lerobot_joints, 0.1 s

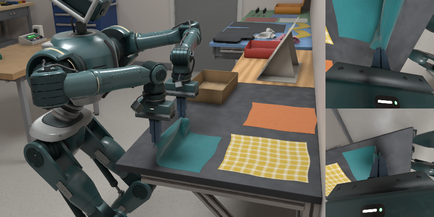R joints 109 53 -105 117 -80 85 -28, 397 -211 860, -1 0 -100, -100 -1 1, 2. L joints 101 17 -97 100 100 -85 -8, 407 5 855, 0 0 -100, -100 1 0, 2. Torso joints 256. Base. Camera 800 -1125 1358, -35 86 -37, 93 37 -4
{"right_j1.pos": 108.6, "right_j2.pos": 53.4, "right_j3.pos": -104.9, "right_j4.pos": 117.5, "right_j5.pos": -79.9, "right_j6.pos": 85.3, "right_j7.pos": -28.4, "right_grip.pos": 2, "left_j1.pos": 100.8, "left_j2.pos": 16.5, "left_j3.pos": -96.5, "left_j4.pos": 99.8, "left_j5.pos": 99.9, "left_j6.pos": -85.0, "left_j7.pos": -8.3, "left_grip.pos": 1, "t1.pos": 256.2, "forward.pos": 0.0, "left.pos": 0.0, "turn_left.pos": 0.0}

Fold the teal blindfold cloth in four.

{"right_j1.pos": 107.9, "right_j2.pos": 51.5, "right_j3.pos": -104.5, "right_j4.pos": 113.1, "right_j5.pos": -79.8, "right_j6.pos": 85.6, "right_j7.pos": -30.8, "right_grip.pos": 3, "left_j1.pos": 100.5, "left_j2.pos": 15.9, "left_j3.pos": -96.3, "left_j4.pos": 96.2, "left_j5.pos": 99.8, "left_j6.pos": -85.7, "left_j7.pos": -11.1, "left_grip.pos": 3, "t1.pos": 256.2, "forward.pos": 0.0, "left.pos": 0.1, "turn_left.pos": 0.0}
